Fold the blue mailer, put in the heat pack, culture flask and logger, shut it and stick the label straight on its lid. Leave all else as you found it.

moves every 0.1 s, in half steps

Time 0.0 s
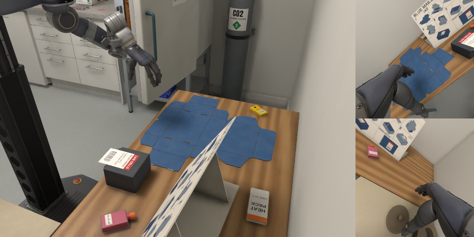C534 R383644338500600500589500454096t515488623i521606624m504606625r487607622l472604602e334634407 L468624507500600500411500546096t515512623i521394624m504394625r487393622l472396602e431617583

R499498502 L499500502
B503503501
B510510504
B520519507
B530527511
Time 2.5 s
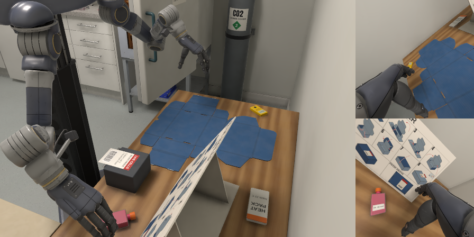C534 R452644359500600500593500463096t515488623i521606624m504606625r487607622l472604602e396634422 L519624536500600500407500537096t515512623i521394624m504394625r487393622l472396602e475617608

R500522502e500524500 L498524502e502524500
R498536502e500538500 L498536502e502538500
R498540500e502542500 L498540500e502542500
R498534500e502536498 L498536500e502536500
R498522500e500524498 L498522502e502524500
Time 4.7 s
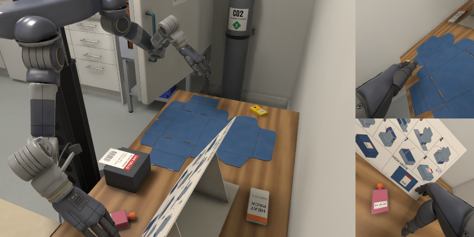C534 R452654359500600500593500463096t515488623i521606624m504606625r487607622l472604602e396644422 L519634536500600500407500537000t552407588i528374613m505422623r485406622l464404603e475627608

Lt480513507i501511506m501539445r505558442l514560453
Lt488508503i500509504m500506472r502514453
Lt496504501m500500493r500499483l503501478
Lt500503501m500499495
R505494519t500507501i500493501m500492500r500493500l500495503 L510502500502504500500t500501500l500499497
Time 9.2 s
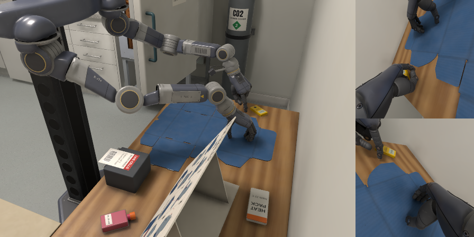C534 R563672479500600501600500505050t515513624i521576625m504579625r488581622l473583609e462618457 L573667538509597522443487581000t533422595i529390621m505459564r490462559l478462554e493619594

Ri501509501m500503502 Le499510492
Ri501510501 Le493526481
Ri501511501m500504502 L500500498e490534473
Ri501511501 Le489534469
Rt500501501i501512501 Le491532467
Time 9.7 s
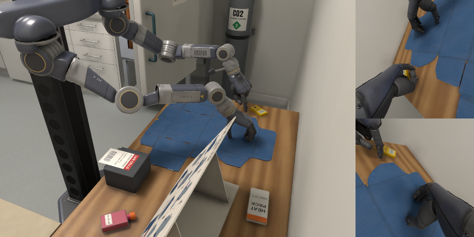C534 R563672479500600500600500505050t515513624i521577625m504579625r488581622l473583609e462618457 L573667538509597522443487581000t533422595i529390621m505459564r490462559l478462554e491625588

Ri501512500 Le491530467
Ri501512500m500505501 Le491526467
L502502500e494518475
hold
Rt500506499i499500500m500501500
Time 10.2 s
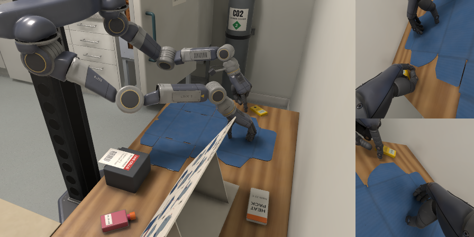C534 R563672479499600500600501505055t515513625i522587625m504579625r488581622l473583609e462618457 L573667538509597522443487581000t533422595i529390621m505459564r490462559l478462554e489631582

Rt501512498i499494500m500499500
Rt501519497i499490500m500496500
hold
Rt501510499m500498500 L500506498
Rt500497501i500492500m500501500 L500514498
Rt499483502i500496500m500506501 L500518498500502500500
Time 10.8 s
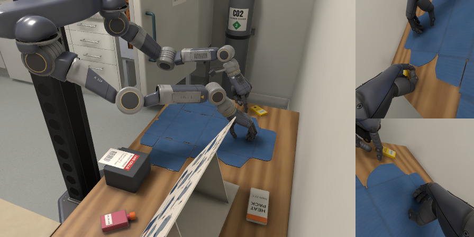C534 R564672480502600501600498505035t516530622i521584625m504576624r488581622l473583609e462619457 L573669538509597522443487581000t533422595i529390621m505459564r490462559l478462554e488632582

Rt499481502i500495500m500507501 L502518498
Rt499479502m500507501
Rt499479501i500494500
R498500498500500500500t499480501i500493500m500505501
Rt499481500
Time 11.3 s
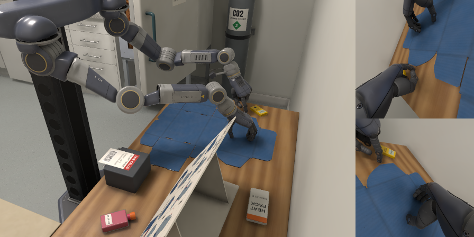C534 R564672480501600501600499505054t515512624i521580625m504582625r488581622l473583609e462618457 L574671538509597522444487582000t533422595i529390621m505459564r490462559l478462554e488632581

Rt499489500i500497500
Rt500499500i500502500m500500501
Rt500507501m500499501
Rt500510500i500503500
Rt500508500m501498500
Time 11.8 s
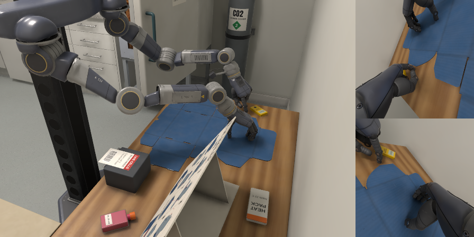C534 R565672480502600501600498505059t515508624i521580625m504583626r488581622l473583609e462619457 L574671538509597522444487582000t533422595i529390621m505459564r490462559l478462554e488632581

R491510493501500504500t500506500
R482522489499500508500t500504500m501497499 L495502497
R478530487497502509500t500504500m500496500
Li501501500
Rm499493500 L497502492
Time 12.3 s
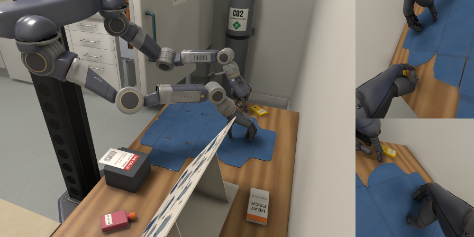C534 R563672480500600500600500505054t515515624i521582625m505585625r488581622l473583609e462619457 L573671538509597522444487582000t533422595i528390621m505459564r490462559l478462554e488632581

Rm499492500 L493502481
Rm499491500 L491504479496500503500
L494510489485500508500i502500500
Rt499499501i500498501m500494501 L497514494475502512500i504499500
L497514496473502512500
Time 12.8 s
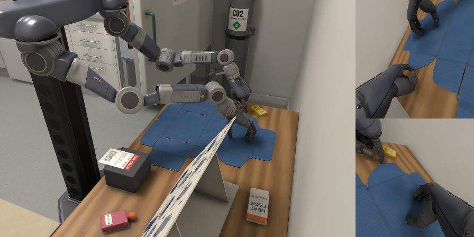C534 R564672480500600500600500505052t515514624i521581625m504581625r488581622l473583609e462619457 L573673536505599511443494582000t533422595i525394622m505459564r490462559l478462554e487633581

Rt499499501 L495514497474502514500i505497499
Rm500495500 L495514495474504514500i506495498
Rt499499500i500499500 L495514495473504512500i506494498
Rt499499500 L497514494473502512500i507493498
Rm500498500 L495506493475504512500i508493497
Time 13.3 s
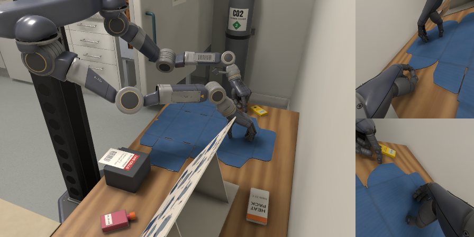C534 R563672479500600500600500505050t515514625i521580626m504578625r488581622l473583609e462619457 L572676536495599485443510581000t533422595i526394623m505459564r490462559l478462554e487633580

L494494489481504511500i508493497
Ri501500500m501500500 L494486485483504509500i509493497
R487530492499500506500m501501500 L493482483481504507500i509491496
Ri501501500m501502500 L491478479i510490496
R487530494m500503501 L490472475506504499500
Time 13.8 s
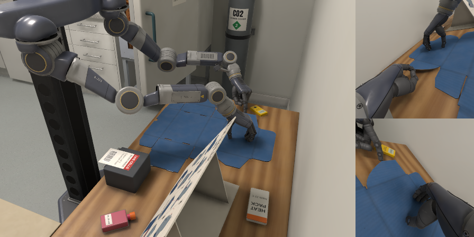C534 R563672479500600500600500505050t514512625i521579625m504577625r488581622l473583609e462619457 L572672534489594469442519579000t533422595i527395623m505459564r490462559l478462554e489632579

Ri501502500m500504501 L489480477515504492500i510489495
L492496489513502482500i506492496
Rm500504501 L496506503511500476500i505496497
Rm499505501 L497510509512500474500i503498499
Rt500499500 L497504521515500481500i501500499
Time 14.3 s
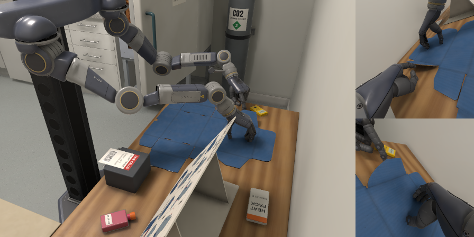C534 R563672479499600500600501505051t515513625i521580625m505578625r488581622l473583609e462619457 L571671533505598481445518581000t533422595i537384618m505459564r490462559l478462554e482638580

Rm499506501 L498496539520500497500i499499500e499494522
R480512499496496503500i501501501 L497488549517508504500i498501500e514478526
R463482510492488499500m499506501 L491480550509520503500i494503502
R443468525487476492500 L485476545504528501500i493506503
R423472538479464481500i500499500m500499500 L482472543502530502500
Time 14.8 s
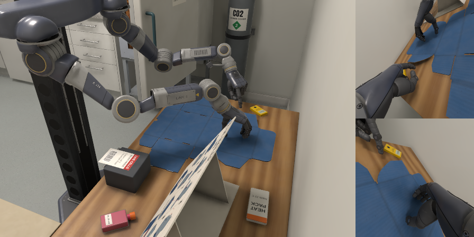C534 R557669481503600494599498515055t515513625i522582626m503584626r488581622l473583609e456626452 L569668546504600492456509589000t533422595i531387620m505459564r490462559l478462554e484634586

R406488547474458478500i499499500m501497500 L482470543502530502500i497503501
R403496551474456478500 L482470541502532502500
R403500551474454478500e430552478 L487478532502526502500
R404500551474454478500 L494490515
R404500551474454478500t500501500 L496498503
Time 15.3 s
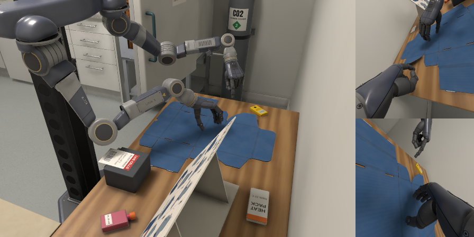C534 R532667495531592478582486555053t515513625i521581626m504581626r488581622l473583609e436643445 L566662555502600493478507597000t533422595i528390621m505459564r490462559l478462554e488628590

R402500549472454478500
R402500549472456476500
R404500549474456476500
R412506544477458479500e417526511
R426516535479466483500e420520518
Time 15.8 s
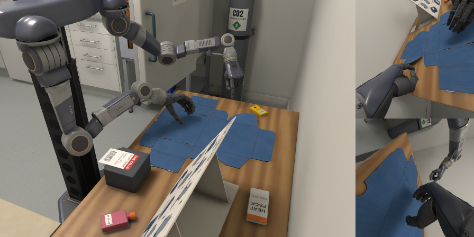C534 R508667509561576476548489587053t515513625i521581626m504581626r488581622l473583609e411654447 L566662555501600493478507597000t533422595i528390621m505459564r490462559l478462554e488628590

R449528524486476488500e426518531
R475542512493488495500e444512533
R494542503e469504523
R498526498t502500500e489500510
Rt505501500e500500498
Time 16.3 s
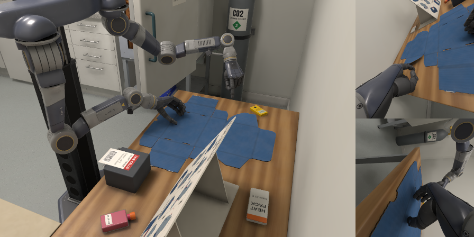C534 R501673513569569479537492593053t510513624i518579625m504581626r488581622l473583609e398656455 L565662555502600493477507597000t533422595i528390621m505459564r490462559l478462554e488628590

hold
Rt508501500
Rt509501501i503502500 Lt501499500i500499500
Rt510501501 Lt509496499i500490496m500502514r500500502l500500501
Lt518488494i499483491m499482550r500498532l500502513
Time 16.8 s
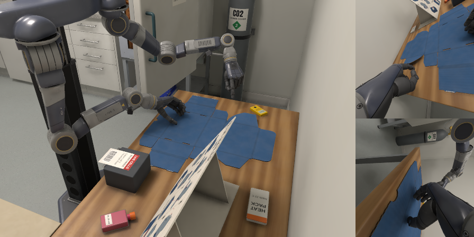C534 R501673513569569479537492593053t510513624i518580625m504581626r488581622l473583609e398656455 L565662555501600493477507597000t537420595i529384619m505462572r490463560l478463555e488628590

Rt511501500i504502500 Lt520482488i498473481m499428559r496461561l494485542
Rt512501500 Lt516480481m499391526r493403543l485441546
Rt513501501i504502501 Lt507484483m500405490r493395507l479417519
Rt513501501i505502501 Lt500490489i500495495r496430479l486429491
Rt514501501 Li500496495m500486488l496469485
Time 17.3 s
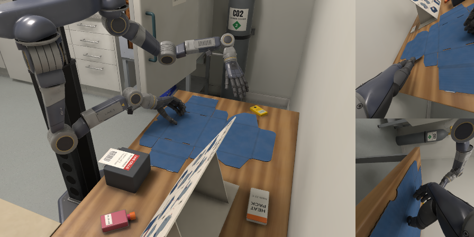C534 R501673512569569478537492593052t512513624i520581625m504581626r488581622l473583609e398656455 L565662555501600493477507597026t556396574i527360601m505350605r483359601l459383591e488628590

Ri505502501 Lm500495495r500494494l502492492
Rt514500500 Lt525514498l501497496
Rt515500500i505501501 Lt529516496
Lt532521494
Lt529525491l500499499
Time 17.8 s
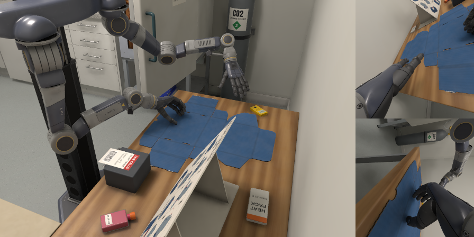C534 R502672512570569479537491593053t513513624i521580626m504581626r488581622l473583609e398656455 L565662555501600493477507597046t587414570i527357597m504347602r483356598l460378586e488628590

Rt515501500i504502500 Lt524525491
Lt519523492
Rt516501500 Lt515524490
Lt513526489
Lt512528487
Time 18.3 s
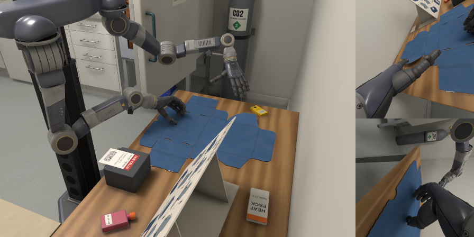C534 R502672512570568478537492593053t514513624i522581625m504581626r488581622l473583609e398656455 L565662555501600493477507597084t615451555i527357597m504347602r483356598l460377585e488628590

Rt516500500 Lt509528487
Lt506528487
Rt517500500 Lt503529486
Ri503501501 Lt500527486
L499516496498500498500
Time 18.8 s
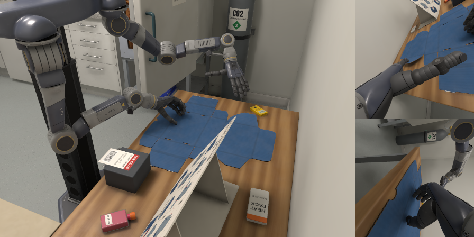C534 R502672512570568478537492593053t514513624i522581626m504581626r488581622l473583609e398656454 L566662555502600493477507597096t623494535i527357597m504347602r483356598l460377585e488628590

L498552486491500497500
Rt518500499 L496576476488498498500
Ri502502500 L496578472488498498500
L499566468487498496500
L504552459487496496500
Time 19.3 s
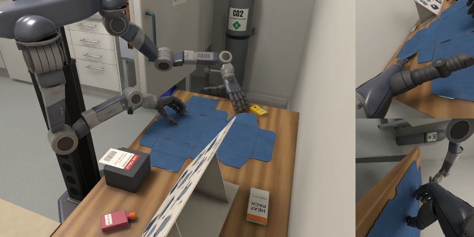C534 R502672512570568479536492593053t514513624i521580625m504581626r488581622l473583609e398656454 L565681547504598482476519595096t622499531i527357597m504347602r483356598l460377585e485634585

Rt518500500 L508536448487496496500
Rt519500500 L509522442487498496500
L509512438487496496500
L509508436487496496500
L509506436489496496500i500499499
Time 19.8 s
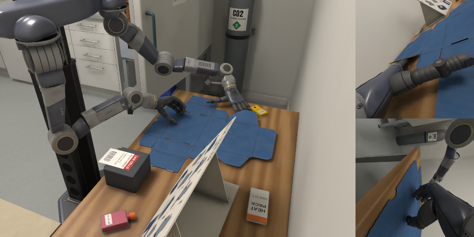C534 R502672512570568478537492593053t514513624i521581625m504581626r488581622l473583609e398656454 L568686530508595470474531591096t622499531i526358598m504347602r483356598l460377585e485636577

L508506434491498497500
L496500446492502499500
L476488473486510504500e502500500
Ri502502500 L462482500483520509500e506494511
L460476516485528506500
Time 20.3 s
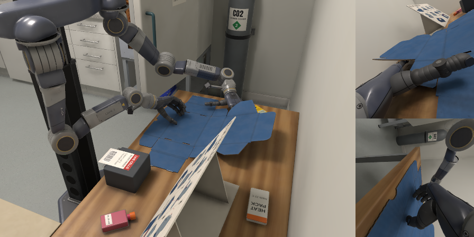C534 R502672512570568478537492593053t514513624i521581625m504581626r488581622l473583609e398656454 L563685522501591458481541589096t622499531i524358598m504347602r483356598l460377585e487636574

L463466524488534500500
L469454525495534491500
L473446524504534487500
Rt518499500 L473446524513534490500
L471454523519532491500
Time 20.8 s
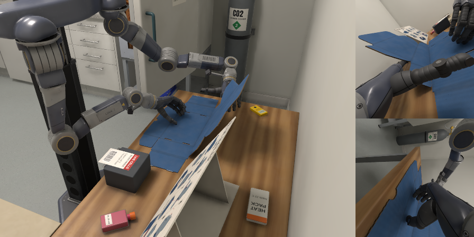C534 R502672512569568478537493593052t514514624i521581625m504581626r488581622l473583609e398656454 L556672529494592462512538592096t622499531i524358598m504347602r483356598l460377585e490631578

Ri502501500 L469466521523528492500
L463480524525526494500
L453492525529520494500
L449502526528514498500
L449508526522508511500
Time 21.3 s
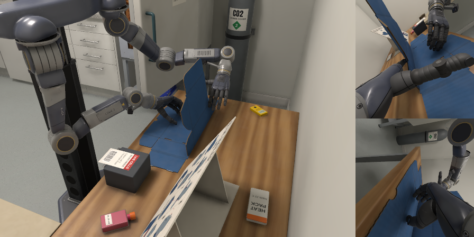C534 R502672512569568478537493593052t514514624i521582625m504581626r488581622l473583609e398656454 L544669537492599487530515594096t622499531i523355595m504347602r483356598l460377585e487633583

Rt518498500i502500501 L453508523515506522500e496498511
L455508521513506530500
Rt518497500 L459506520513506534500
L464506516513504534500
Ri502500500 L468510513512504528500
